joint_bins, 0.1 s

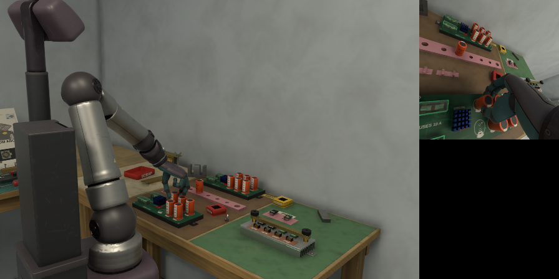R joints -99 22 -59 113 -23 43 84, 406 242 67, 0 0 -100, 91 -41 0, 21, tips 15 26 124, 24 63 126, 6 62 125, -10 43 56, -22 42 51. Torso joints 525. Base. Camera -333 -884 574, 60 77 -22, 79 -62 2

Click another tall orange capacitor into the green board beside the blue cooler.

129 129 129 129 129 126 128 17 129 130 127 128 128 128 128 128 128 128 128 128 128 128 128 128 128 128 128
